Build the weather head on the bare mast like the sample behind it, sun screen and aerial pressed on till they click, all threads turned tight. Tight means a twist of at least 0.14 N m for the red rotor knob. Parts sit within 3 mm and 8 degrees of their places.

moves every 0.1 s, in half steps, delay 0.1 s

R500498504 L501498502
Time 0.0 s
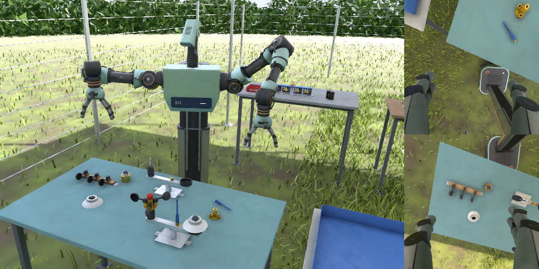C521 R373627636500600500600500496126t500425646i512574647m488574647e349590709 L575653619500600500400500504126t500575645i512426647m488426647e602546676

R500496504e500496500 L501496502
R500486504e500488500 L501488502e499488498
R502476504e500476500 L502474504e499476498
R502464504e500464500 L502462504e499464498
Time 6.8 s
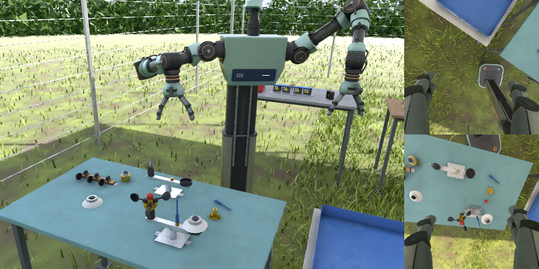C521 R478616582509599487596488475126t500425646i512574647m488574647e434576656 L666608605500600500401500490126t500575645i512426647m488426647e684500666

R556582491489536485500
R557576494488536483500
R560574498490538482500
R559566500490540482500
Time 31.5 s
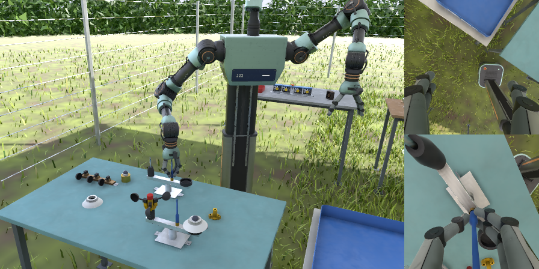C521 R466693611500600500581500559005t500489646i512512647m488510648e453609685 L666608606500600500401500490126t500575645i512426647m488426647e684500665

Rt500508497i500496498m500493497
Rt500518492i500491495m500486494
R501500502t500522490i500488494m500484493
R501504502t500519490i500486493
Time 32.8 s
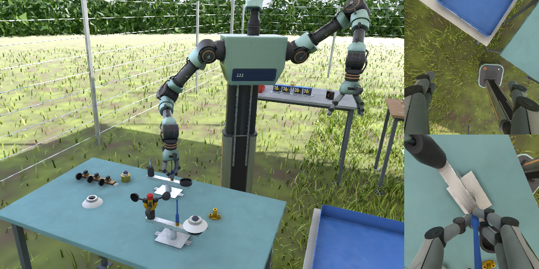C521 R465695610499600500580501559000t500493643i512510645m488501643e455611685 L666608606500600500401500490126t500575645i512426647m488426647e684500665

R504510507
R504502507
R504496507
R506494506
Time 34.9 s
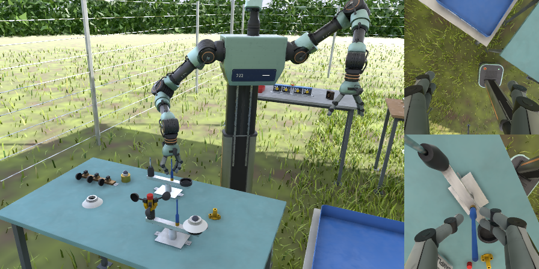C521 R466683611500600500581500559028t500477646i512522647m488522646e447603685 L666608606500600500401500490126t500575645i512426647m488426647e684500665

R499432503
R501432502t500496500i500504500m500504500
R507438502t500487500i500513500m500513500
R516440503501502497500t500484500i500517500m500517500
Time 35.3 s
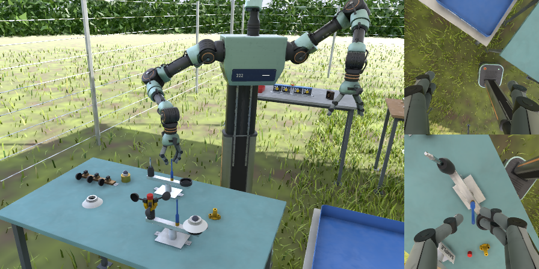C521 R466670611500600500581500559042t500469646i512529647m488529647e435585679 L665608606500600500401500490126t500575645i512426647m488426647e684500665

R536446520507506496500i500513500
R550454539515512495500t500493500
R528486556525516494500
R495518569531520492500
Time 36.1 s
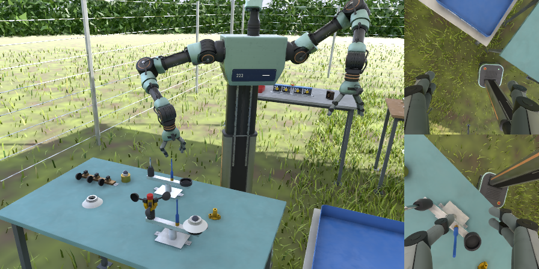C521 R463676635516594531592475530062t500460646i512539647m488539646e431575677 L665608606500600500401500490126t500575645i512426647m488426647e684500666

R425560568514530491500
R420556559509532495500
R413552551502532499500
R406548547497532503500
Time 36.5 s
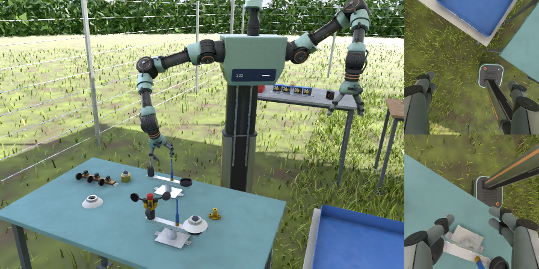C521 R448687645525591532595470510062t500460646i512539647m488539646e431575681 L666608606500600500401500490126t500575645i512426647m488426647e684500665

R398542537490530509500
R396536529488528514500
R395528521485524518500
R391524514481522521500
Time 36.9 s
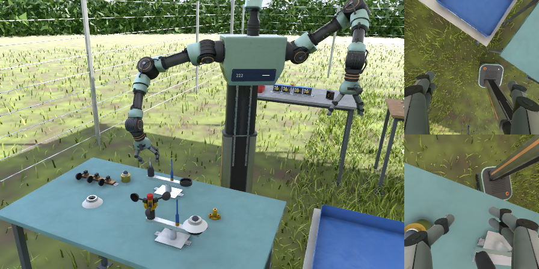C521 R427695651523595519597478492062t500460646i512539647m488539646e432575684 L665608606500600500401500490126t500575645i512426647m488426647e684500665

R391516499480518523500
R395512487479512526500
R415508470481506525500
R444504461486500521500
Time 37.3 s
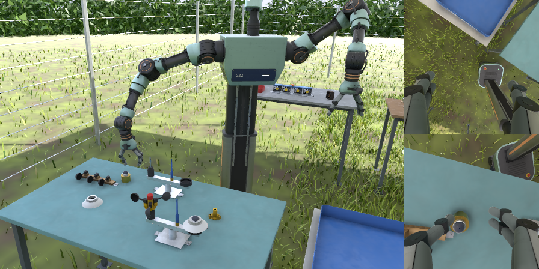C521 R405698648508600504599492485062t500460646i512539647m488539646e433579686 L665608606500600500401500490126t500575645i512426647m488426647e684500665

R466502460492498515500
R485500471497496509500
R495498485
hold
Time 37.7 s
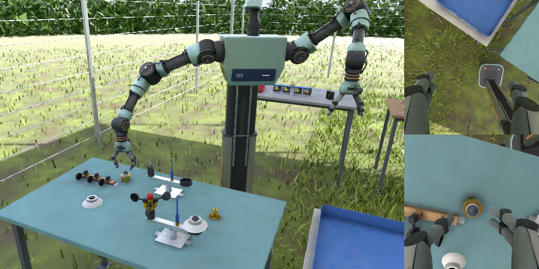C521 R400699641501600500599499487062t500460646i512539647m488539646e434582684 L666608605500600500401500490126t500575645i512426647m488426647e684500665

R501498502499500503500
hold
R503498501500500500500
hold
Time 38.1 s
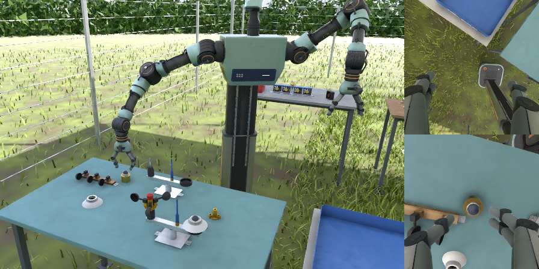C521 R400699641500600500599500487062t500460646i512539647m488539646e434582684 L665608606500600500401500490126t500575645i512426647m488426647e684500665

hold
hold
hold
R501498504
hold
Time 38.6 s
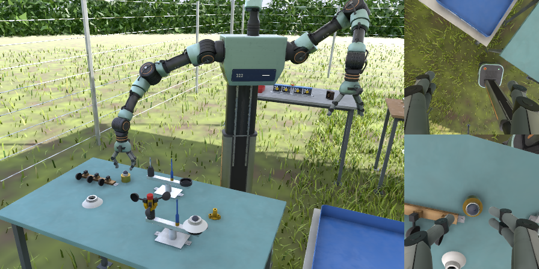C521 R400699641500600500599500487062t500460646i512539647m488539646e434582685 L665608606500600500401500490126t500575645i512426647m488426647e684500665

R503498503
hold
hold
hold
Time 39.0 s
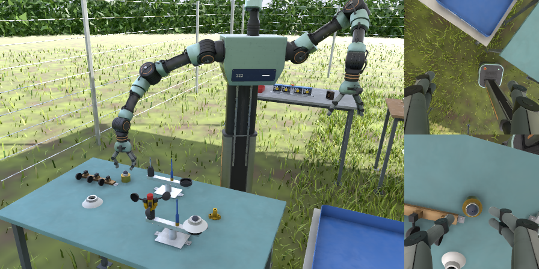C521 R400699642500600500599500487062t500460646i512539647m488539646e434582685 L665608606500600500401500490126t500575645i512426647m488426647e684500665

R499508503
R499520503
R501534502
R503542503
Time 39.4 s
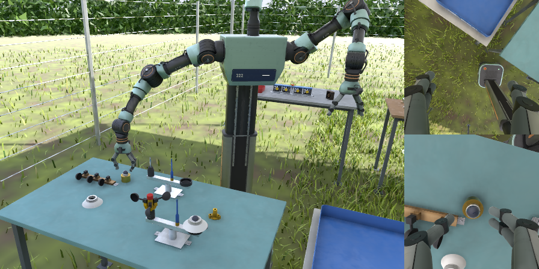C521 R400704642500600500599499487062t500460646i512539647m488539646e437588685 L665608606500600500401500490126t500575645i512426647m488426647e684500665

R503546503
R503540501t500504500i500496500m500496500
R501528502t500505500i500495500m500495500
R501516502t500505500i500495500m500495500
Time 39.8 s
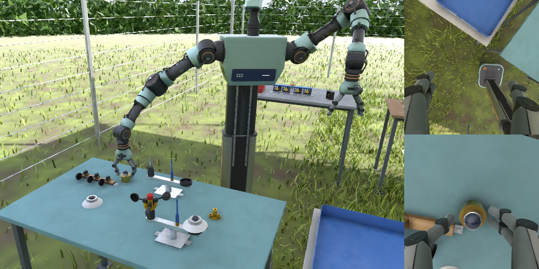C521 R401711642501600500599499487057t500463646i512536647m488536647e443598682 L665608606500600500401500490126t500575645i512426647m488426647e684500665

R501506502t500505500i500495500m500495500
Rt500505500i500495500m500495500
Rt500505500i500495500m500495500
Rt500506500i500495500m500495500
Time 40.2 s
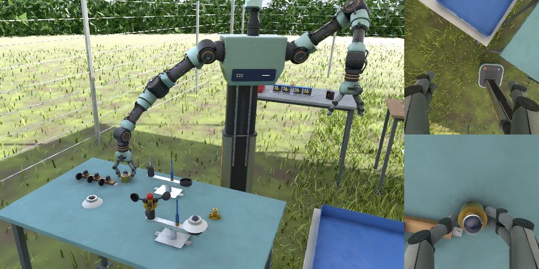C521 R401712642500600500599500487046t500468646i512531647m488531647e444600681 L666608606500600500401500490126t500575645i512426647m488426647e684500665

Rt500501500i500499500m500499500
Rt500508498i500494499m500494499
Rt500517495i500488497m500488497
Rt500523492i500482495m500483495
hold
R501492502t500522492i500482495m500482495
R503484501t500522493
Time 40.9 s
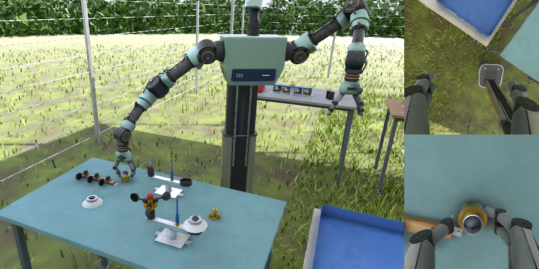C521 R400712642500600500599500487041t500471645i512529646m488529646e443599681 L665608606500600500401500490126t500575645i512426647m488426647e684500665

R509476501501492502500
R521472502503482503500
R553476502506466505500
R587480502505452503500
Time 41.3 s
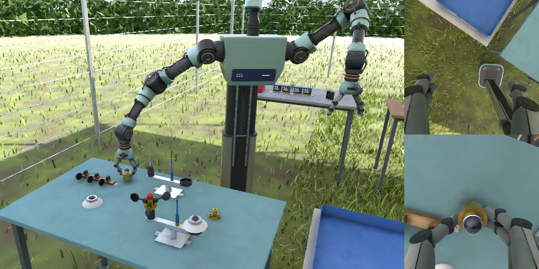C521 R408707642498600503600502505041t500471645i512529646m488529646e440593686 L665608606500600500401500490126t500575645i512426647m488426647e684500665

R617486505504446499500
R628486505503448497500
R632484506503450495500
R632480504500454494500
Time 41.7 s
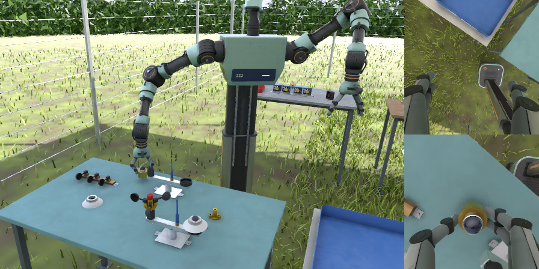C521 R434705643498600504591500541041t500471645i512529646m488529646e438587692 L666608606500600500401500490126t500575645i512426647m488426647e684500665

R633474504498458492500
R630468500495462491500
R626460493494466494500
R624452481492468496500
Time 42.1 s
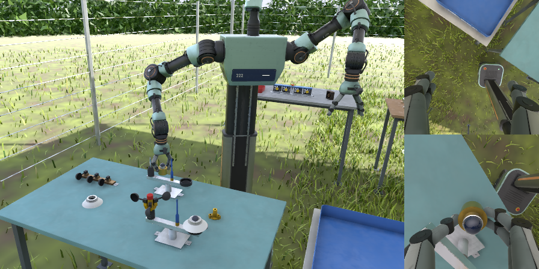C521 R458699642501600501579498562041t500471645i512529646m488529646e439587698 L666608606500600500401500490126t500575645i512426647m488426647e684500665

R613444466491472499500
R603440448490478501500
R581444426493486504500
R559452408498494507500
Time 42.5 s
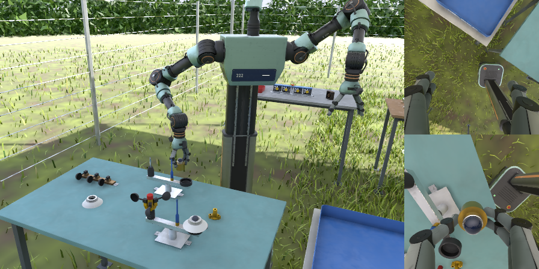C521 R478688632500600495568503573041t500471645i512529646m488529646e448599701 L666608606500600500401500490126t500575645i512426647m488426647e684500665

R542468394501500504500
R532484395506504500500
R521498407508502498500
R514504424505500496500
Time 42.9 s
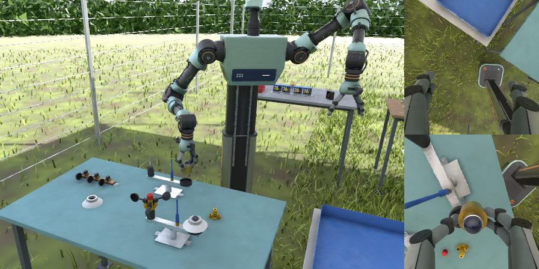C521 R486684610499600499568502573041t500471645i512529646m488529646e466619688 L666608605500600500401500490126t500575645i512426647m488426647e684500665

R506508446
R502506466
R499502484500500500500
hold
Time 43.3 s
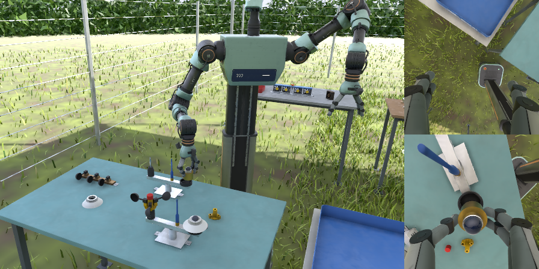C521 R487686601500600500568500573041t500471645i512529646m488529646e472623680 L666608606500600500401500490126t500575645i512426647m488426647e684500666

hold
hold
hold
hold
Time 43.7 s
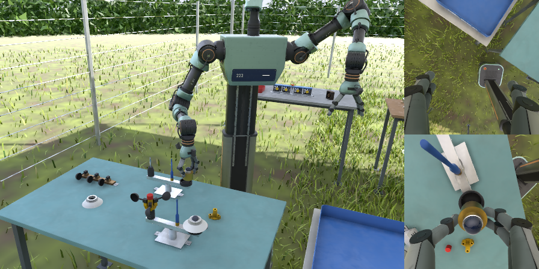C521 R487686601500600500568500573041t500471645i512529646m488529646e472623679 L666608606500600500401500490126t500575645i512426647m488426647e684500666

R497498503
hold
hold
hold
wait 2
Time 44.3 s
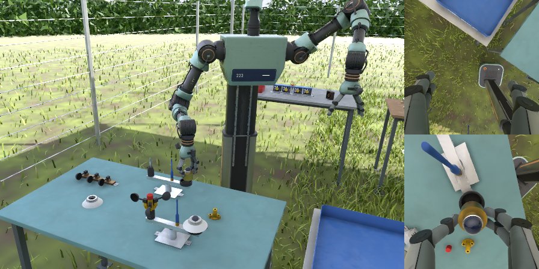C521 R486686601500600500568500573041t500471645i512529646m488529646e471623680 L666608606500600500401500490126t500575645i512426647m488426647e684500666

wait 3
R497500503
R492504507
R489510512502500499500
R489516512
R492518509
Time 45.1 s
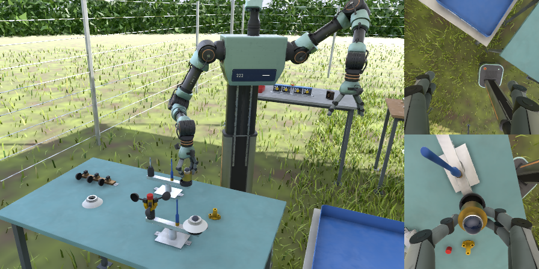C521 R485688603500600501568499573041t500471645i512529646m488529646e470622680 L666608606500600500401500490126t500575645i512426647m488426647e684500666

R495516506
R499516504
R501516502
R500512500
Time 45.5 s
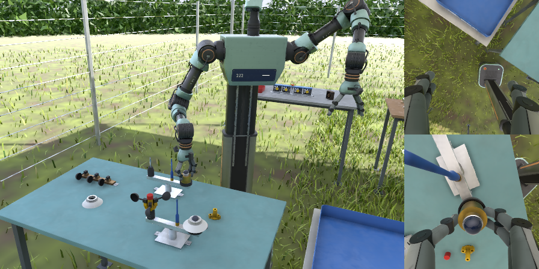C521 R484692603501600501568499573041t500471645i512529646m488529646e472623681 L666608606500600500401500490126t500575645i512426647m488426647e684500665

R498508501
hold
hold
hold
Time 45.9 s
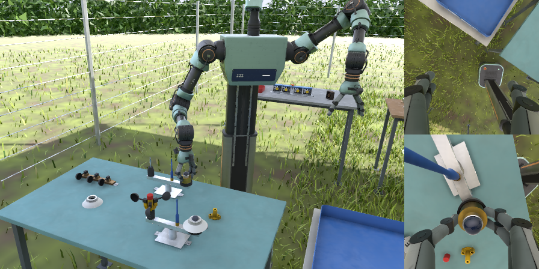C521 R484693603501600501568499573041t500471645i512529646m488529646e472623681 L666608606500600500401500490126t500575645i512426647m488426647e684500665

Rt500516496i500486497m500487497
Rt500506499i500495499m500495499
R499500503t500499500i500501500m500501500
Rt500498500i500502500m500502500
Rt500497500i500503500m500503500
Rt500496500i500504500m500504500
Rt500493500i500507500m500507500
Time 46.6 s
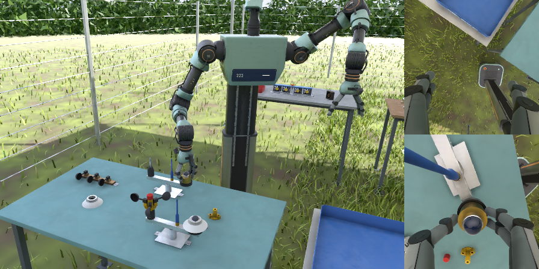C521 R484693603501600501568499573047t500468645i512532646m488532646e472623681 L666608606500600500401500490126t500575645i512426647m488426647e684500665

Ri500505500m500505500
hold
hold
R499492503
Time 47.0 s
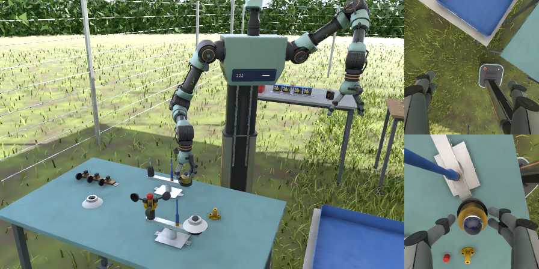C521 R484693603501600501568499573059t500462645i512538646m488538646e472623681 L666608606500600500401500490126t500575645i512426647m488426647e684500666

R499484503
R501472502
R503462501t500504500i500496500m500496500
R509452495500502500500t500512500i500488500m500488500
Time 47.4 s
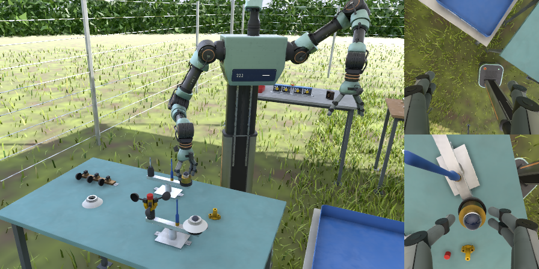C521 R484688603500600501568499573058t500462645i512537646m488537646e470622681 L666608606500600500401500490126t500575645i512426647m488426647e684500665

R519452488501506502500t500512500i500488500
R540474462499514503500t500511500i500489500m500489500
R562504438499522503500t500505499i500496499m500496499
R575524426499526503500t500502500i500498500m500498500
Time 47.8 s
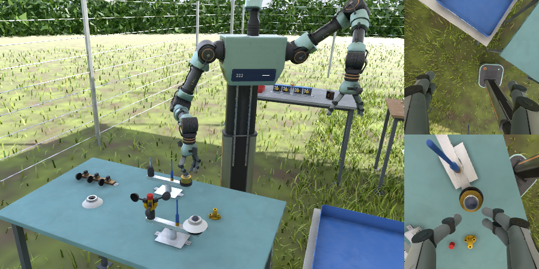C521 R494684594499600500576500564032t500475645i512524646m488525646e480627674 L665608606500600500401500490126t500575645i512426647m488426647e684500665

R576532421501526502500t500505499i500496500m500497500
R570534423500526500500t500513496i500490498m500491498
R567536422500526500500t500502500i500498500m500499500
R561540422500528500500t500496502i500502501m500501501
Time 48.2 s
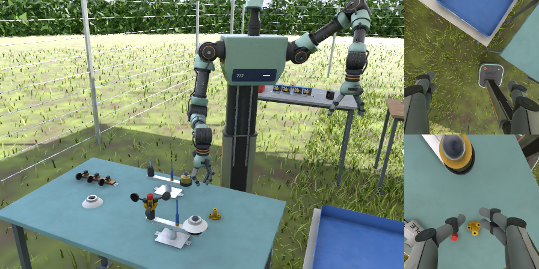C521 R509692577499600502587500549021t500482644i512519646m488520645e501630658 L666608605500600500401500490126t500575645i512426647m488426647e684500666

R554540424497528499500i500504501
R542536434497526499500t500496501
R528530449497522499500
R517520467497516499500
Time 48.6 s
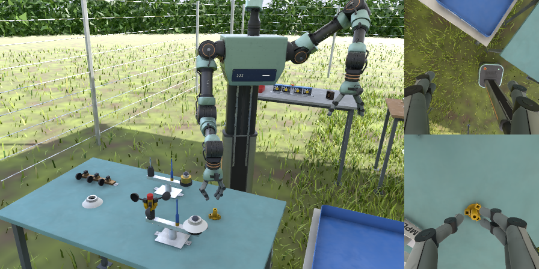C521 R517699564500600501594500533029t500476646i512522646m488523647e509625642 L666608605500600500401500490126t500575645i512426647m488426647e684500666

R511512482497510499500
R505506494
hold
hold
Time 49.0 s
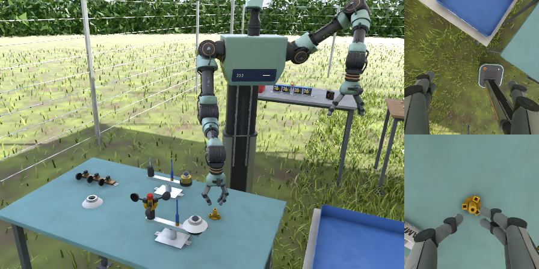C521 R518700562500600500595500530029t500476646i512522646m488523647e511623639 L666608606500600500401500490126t500575645i512426647m488426647e684500666

hold
R497506503
R497514503
R499524503
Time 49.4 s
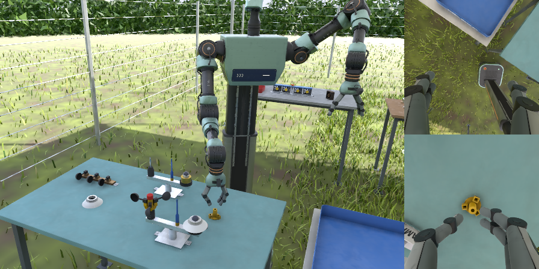C521 R518702562500600500595500530029t500476646i512522646m488523647e511623639 L666608606500600500401500490126t500575645i512426647m488426647e684500666

R498532501
R499534503
R499530503t500504500i500496500m500496500
R499520503t500505500i500495500m500495500
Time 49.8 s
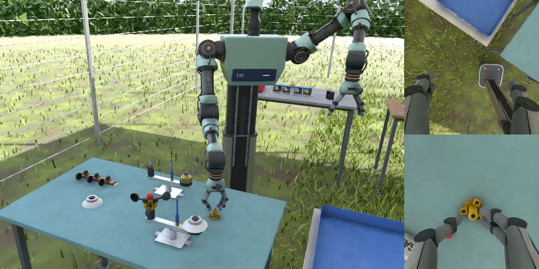C521 R518710562500600500595500530026t500478646i512521646m488521647e511622636 L666608606500600500401500490126t500575645i512426647m488426647e684500666

R499514503t500505500m500495500
Rt500505500i500495500m500495500
Rt500505500i500495500m500495500
Rt500505500i500495500m500495500
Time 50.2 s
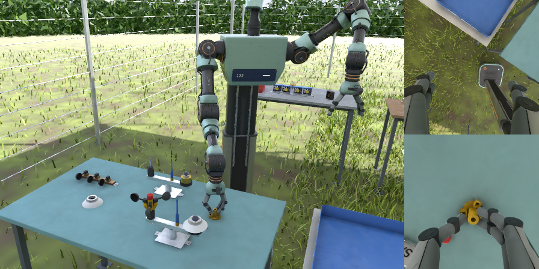C521 R518711562500600500595500530015t500484646i512516647m488516647e511621635 L666608606500600500401500490126t500575645i512426647m488426647e684500666

Rt500505500i500495500m500495500
Rt500501500i500499500m500497500
Rt500508497i500494498m500494498
Rt500516493i500489495m500488495
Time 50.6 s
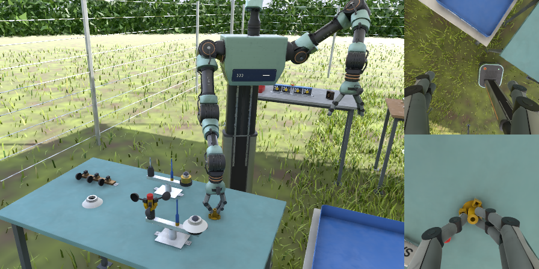C521 R518711562500600500595500530011t500485646i512514647m488513647e511621635 L666608606500600500401500490126t500575645i512426647m488426647e684500666

Rt500522489i500484493m500484492
Rt500520490i500484493
R499492503t500520490i500483493m500484493
R499484503
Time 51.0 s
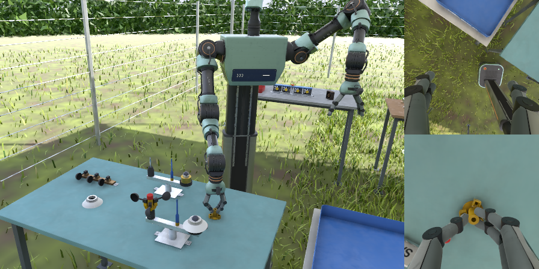C521 R518710562500600500595500530007t500488645i512512646m488512646e511621635 L666608606500600500401500490126t500575645i512426647m488426647e684500666

R499474509
R498468520
R497468543t500514493i500488495m500488495
R495468563t500514494i500489496m500489496
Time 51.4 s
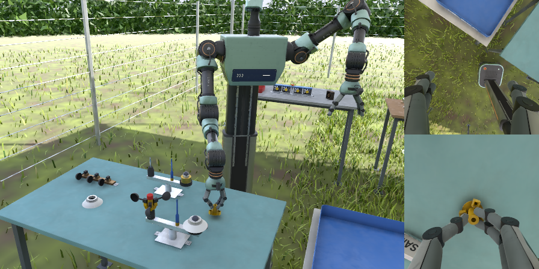C521 R518704568500600500595500530007t500488645i512512646m488512646e510625643 L666608605500600500401500490126t500575645i512426647m488426647e684500666

R493470569t500515493i500488495m500488495
R492472559t500517492i500486494m500486494
R491478545t500519490i500484493m500485493
R494484527500502500500t500517492i500486494m500486494
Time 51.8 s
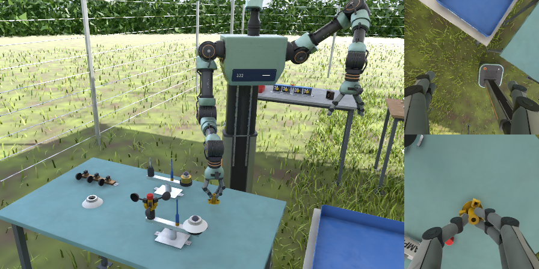C521 R517699578500600500595500530007t500488645i512512646m488512646e509630657 L666608606500600500401500490126t500575645i512426647m488426647e684500666

Rt500514494i500489496m500489496
Ri500488495
R498498501
R499498503m500488495
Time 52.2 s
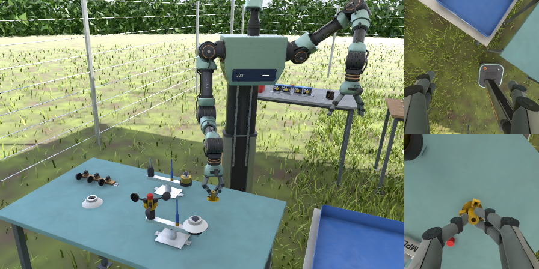C521 R516698579500600500596500529007t500488645i512512646m488512647e508630658 L666608605500600500401500490126t500575645i512426647m488426647e684500666

hold
B502493497
B505481492
B509467487
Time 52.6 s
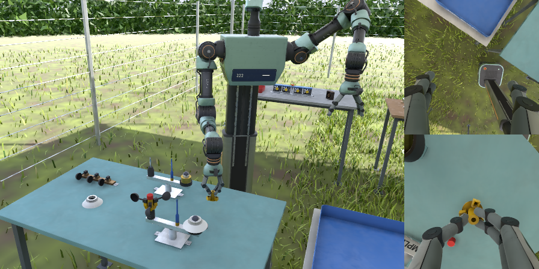C521 R514698579499600500596501529007t500488645i512512646m488512646e505630658 L664608604499600500400499491126t500575645i512426647m488426647e681500663

B512455482
B514446479
B515440476
B516436474
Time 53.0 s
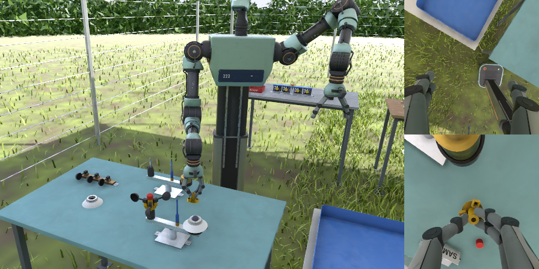C521 R484699574500600500597500523007t500488645i512512646m488512646e482630654 L635608590500600500400500497126t500575645i512426647m488426647e657499649

B515438474
B514443476
B512449479
B510460484
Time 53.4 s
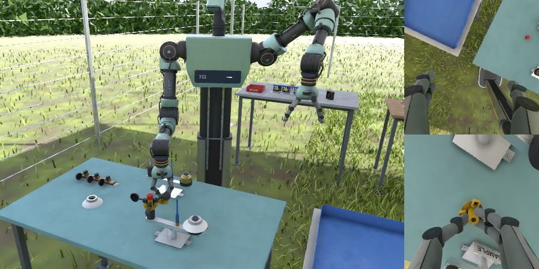C521 R452699572500600500599500516007t500488645i512512646m488512646e455630652 L603608578500600500400500504126t500575645i512426647m488426647e631500635

B507472489
B504486494
hold
hold
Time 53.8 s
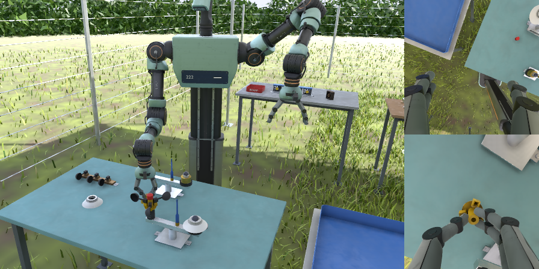C521 R441699572501600500599499514007t500488645i512512646m488512646e447630652 L592608574501600500400501506126t500575645i512426647m488426647e622501631

hold
hold
hold
hold
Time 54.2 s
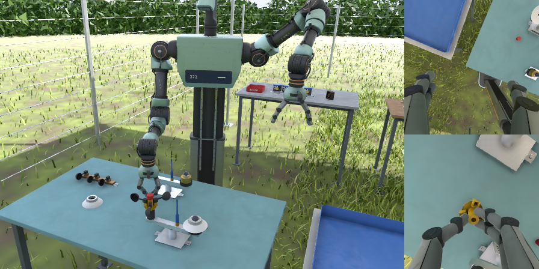C521 R443698572500600500599500514007t500488645i512512646m488512646e448630651 L595608574500600500400500506126t500575645i512426647m488426647e622500631

hold
hold
hold
hold
